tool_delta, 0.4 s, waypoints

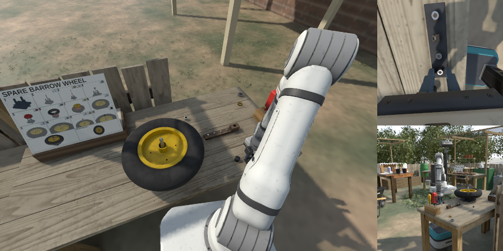R 307 736 416, 0 100 1, 35 0 -94, 24. Base. Head -7 49. Camera 757, 0 75 66, 100 0 0

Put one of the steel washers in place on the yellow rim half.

R500500500499500498485 B500500501
